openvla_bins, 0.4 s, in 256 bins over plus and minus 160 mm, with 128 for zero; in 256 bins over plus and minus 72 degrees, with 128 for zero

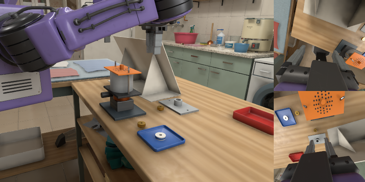R 62 -154 771, -1 95 32, -48 -29 83, 36. L -172 -249 977, -3 95 31, 68 24 -70, 94. Base. Camera 328, 2 -95 -31

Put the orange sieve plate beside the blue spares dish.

61 131 115 128 128 128 98 128 128 128 128 128 128 255 128 128 128
